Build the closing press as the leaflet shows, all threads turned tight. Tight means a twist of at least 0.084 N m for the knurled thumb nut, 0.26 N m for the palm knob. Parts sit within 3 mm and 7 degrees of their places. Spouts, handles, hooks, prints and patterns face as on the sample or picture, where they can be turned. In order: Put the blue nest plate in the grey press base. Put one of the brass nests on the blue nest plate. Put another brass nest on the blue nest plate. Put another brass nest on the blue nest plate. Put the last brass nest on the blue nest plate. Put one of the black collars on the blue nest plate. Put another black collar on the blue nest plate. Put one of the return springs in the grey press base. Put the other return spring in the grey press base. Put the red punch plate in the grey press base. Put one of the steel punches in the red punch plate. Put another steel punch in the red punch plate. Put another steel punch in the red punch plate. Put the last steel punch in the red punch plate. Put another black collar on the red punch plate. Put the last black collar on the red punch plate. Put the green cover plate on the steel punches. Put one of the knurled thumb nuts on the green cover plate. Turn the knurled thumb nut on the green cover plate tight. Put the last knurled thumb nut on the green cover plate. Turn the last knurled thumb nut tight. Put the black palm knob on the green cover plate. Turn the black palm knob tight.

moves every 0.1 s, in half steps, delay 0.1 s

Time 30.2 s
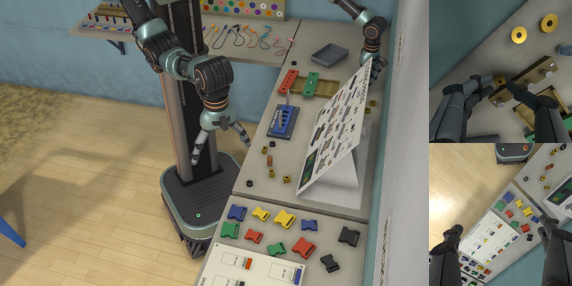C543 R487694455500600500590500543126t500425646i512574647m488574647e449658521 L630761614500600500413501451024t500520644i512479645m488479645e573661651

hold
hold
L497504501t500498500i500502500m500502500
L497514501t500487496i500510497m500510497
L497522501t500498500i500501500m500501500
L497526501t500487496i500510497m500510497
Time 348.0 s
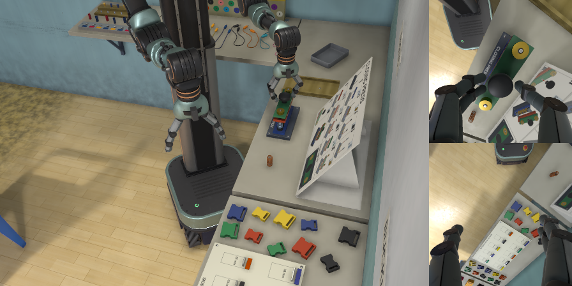C543 R470694466500600500595500532126t500425646i512574647m488574647e441658537 L544742572500600500597500523048t500533645i512468646m488468647e519685648

L497498501501390498500
L497500501498392499500
L497500501498392499500
L497498501500392500500
L498498499500390500500
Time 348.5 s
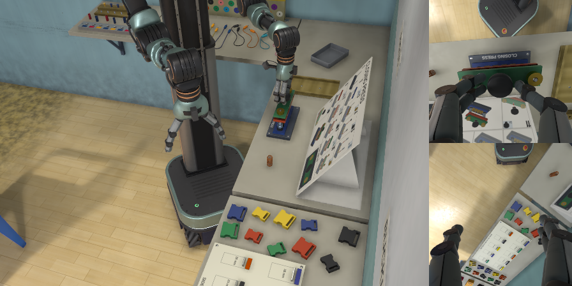C543 R470694466500600500595500532126t500425646i512574647m488574647e441658537 L544742572501600500536500593048t500533645i512468646m488468647e518685648

L500498500500392500500
L500498500498392499500
L500498500498390499500
L499498502500392500500
L499498502500392500500
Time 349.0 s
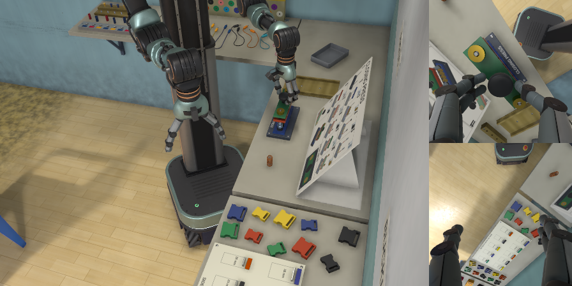C543 R470694466500600500595500532126t500425646i512574647m488574647e441658537 L544742571500600500442500581048t500533645i512468646m488468647e518685647

L500500500500392500500
L500500500498392499500
L502498501498394499500
L501498503500392500500
L501498503500390500500
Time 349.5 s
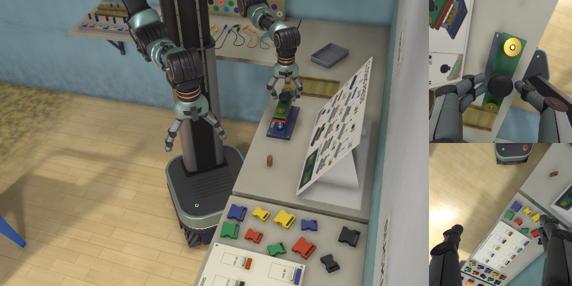C543 R470694466500600500595500532126t500425646i512574647m488574647e441658537 L544742571500600500400500498048t500533645i512468646m488468647e519685647

L501498503500390500500
L501498503500392500500
L501498503500390500500
L501498503501390498500
L498498503501390498500
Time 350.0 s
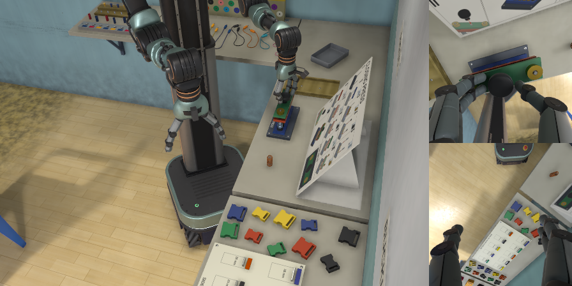C543 R470694466500600500595500532126t500425646i512574647m488574647e441658537 L544742571500600500446500416048t500533645i512468646m488468647e520685647

L498498503498400499500
L499498502498434499500
L499500502500476500500
hold
L499498502500500500500
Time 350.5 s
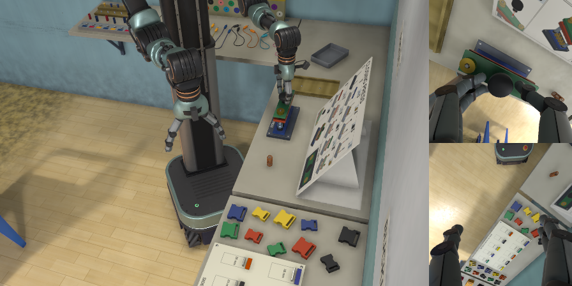C543 R470694466500600500595500532126t500425646i512574647m488574647e441658537 L544742572500600500511500401048t500533645i512468646m488468647e520685648

Lt500496500i500504500m500504500
L499498502500502500500i500505500m500505500
L499500502500506500500t500496500m500505500
L499498502500508500500t500496500i500505500m500505500
L499498502500514500500t500496500i500505500m500505500
L499498502500548500500t500501500m500505500
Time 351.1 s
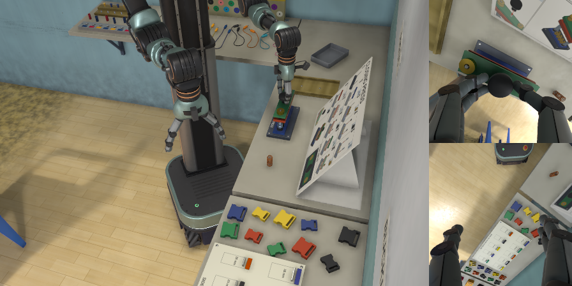C543 R470694466500600500595500532126t500425646i512574647m488574647e441658537 L544742572500600500508500400039t500529645i512472646m488473647e520685647

L499500502500584500500i500505500m500500499
L498498499500606500500t500495499i500503499m500504499
L498498499500606500500t500483495i500509497m500511496
L497498501500608500500t500474491i500515495m500518494
L497500501500610500500t500475491i500517494m500519494
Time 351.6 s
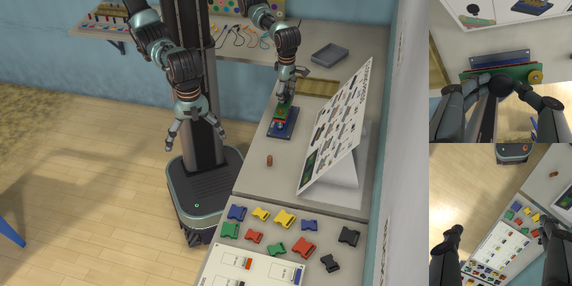C543 R470694466500600500595500532126t500425646i512574647m488574647e441658537 L544742571500600500442500419035t500528645i512476646m488475646e519685647

L497498501500610500500i500517494m500520494
L499498502500610500500t500475491i500519494m500521494
L499498502499608502500t500475490m500522493
L499500502499610502500
L497500501500608500500
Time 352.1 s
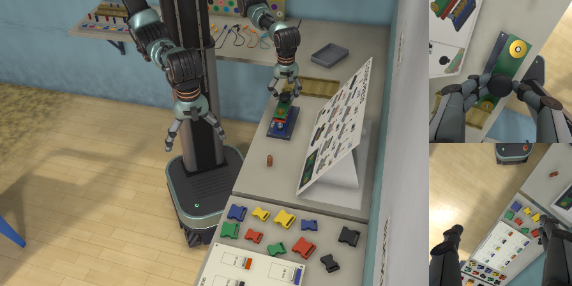C543 R470694466500600500595500532126t500425646i512574647m488574647e441658537 L544742571500600500400500503033t500526645i512476646m488475646e519685647

L496498503500608500500
L498498503500608500500
L498500503500608500500
L498500503500608500500
L498498503500608500500
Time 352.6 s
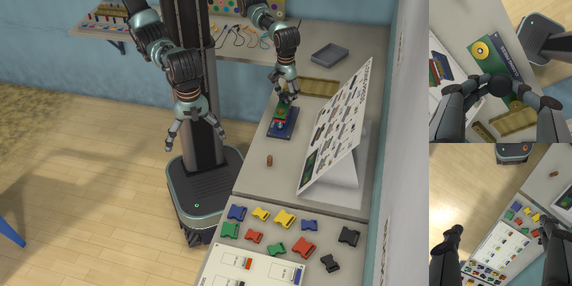C543 R470694466500600500595500532126t500425646i512574647m488574647e441658537 L544742571500600500447500585033t500526645i512476646m488475646e519685647

L499498502500608500500
L499500502502608501500
L499500502502610501500
L501498503500610500500
L501498503500608500500
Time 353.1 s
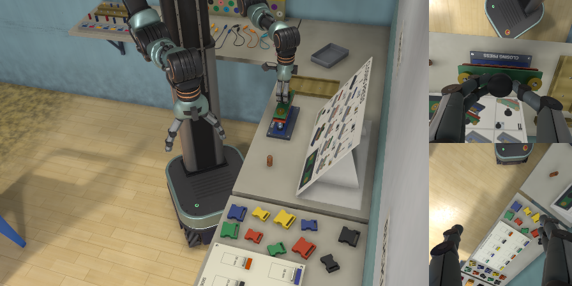C543 R470694466500600500595500532126t500425646i512574647m488574647e441658537 L544742572500600500540500592033t500526645i512477646m488475646e519685647

L501500503500610500500
L499500502500608500500
L499500502500608500500
L499498502501608498500
L499498502501608498500
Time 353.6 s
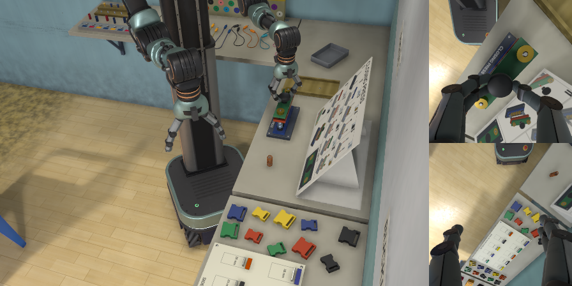C543 R470694466500600500595500532126t500425646i512574647m488574647e441658536 L544742572500600500598500519033t500526645i512477646m488475646e519685648

L500500500500610500500
L500500500500610500500
L502498501500610500500
L500498500500604500500
L499500502500566500500
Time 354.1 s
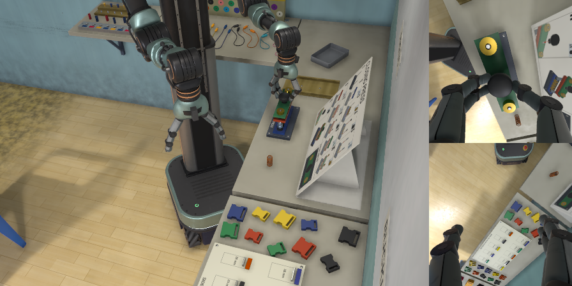C543 R470694466500600500595500532126t500425646i512574647m488574647e441658537 L544742572500600500571500429033t500526645i512477646m488475646e520685648

L499500502500526500500
hold
hold
L499498502500496500500t500481493i500515495m500516495
L499498502500494500500t500493498i500505499m500506499
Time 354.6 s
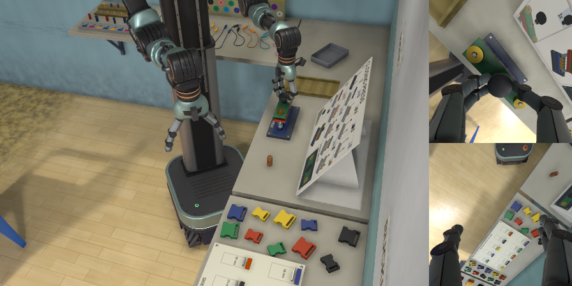C543 R470694466500600500595500532126t500425646i512574647m488574647e441658537 L544742572500600500547500412033t500526645i512477646m488475646e520685648

L499500502500494500500t500501500i500499500m500499500
L499500502500486500500t500502500i500498500m500498500
L499498502498454499500t500503500i500497500m500497500
L498498503498418499500t500504500i500496500m500496500
L496500503500400500500t500505500i500493500m500494500
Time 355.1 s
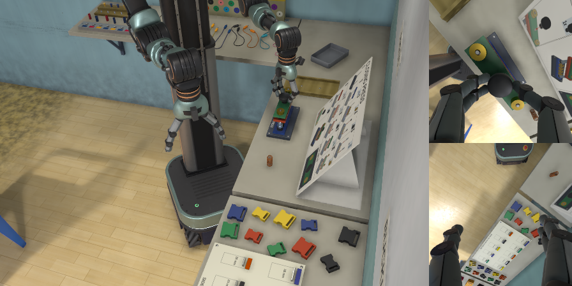C543 R470694466500600500595500532126t500425646i512574647m488574647e441658537 L544742572500600500561500421038t500529645i512474646m488473647e520685648

L496500503500398500500t500503500m500496500
L497498501500398500500
L499498502500396500500t500501501
L499498502500396500500
L499498502500398500500
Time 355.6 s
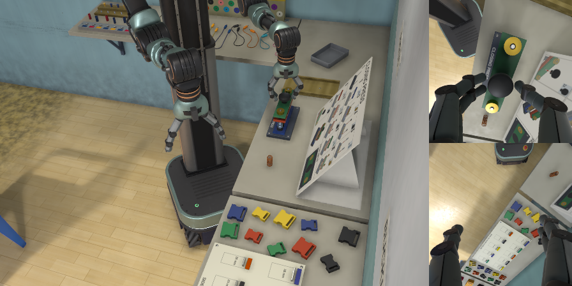C543 R470694466500600500595500532126t500425646i512574647m488574647e441658537 L544742572500600500600500500048t500533645i512468646m488468647e519685648

L497498501500398500500
L497498501500396500500
L497498501501396498500
L499498502501396498500
L497498501500394500500
